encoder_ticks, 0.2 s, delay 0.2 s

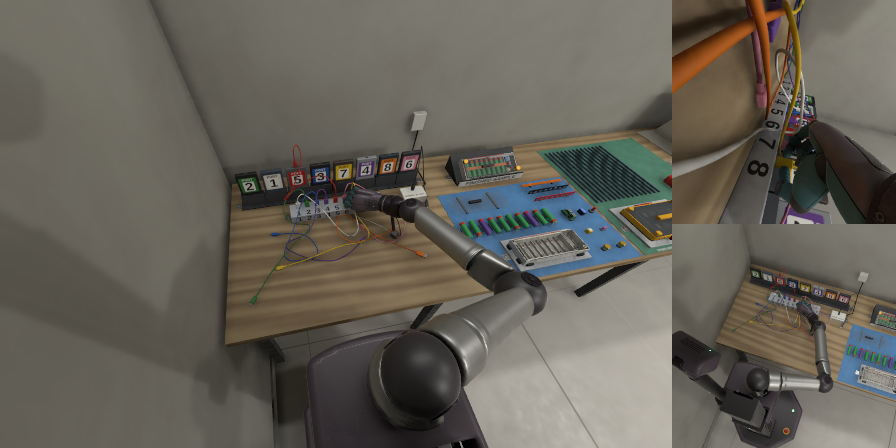R joints 70 108 81 86 -29 27 -153, 671 -56 46, 90 14 -40, -9 99 14, 4, tips 15 34 106, 18 60 109, 7 45 64, -10 42 57, -22 41 51. Torso joints 682. Base. Camera 15 137 760, 60 -12 -79, -19 -98 0
2843,3279,2968,3031,1714,2350,309,4,15,34,106,18,60,109,7,45,64,-10,42,57,-22,41,51,682,0,0,2048

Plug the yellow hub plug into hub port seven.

2835,3263,2969,3024,1712,2366,309,14,18,26,108,17,68,107,6,43,74,-10,41,64,-21,39,59,682,0,0,2048
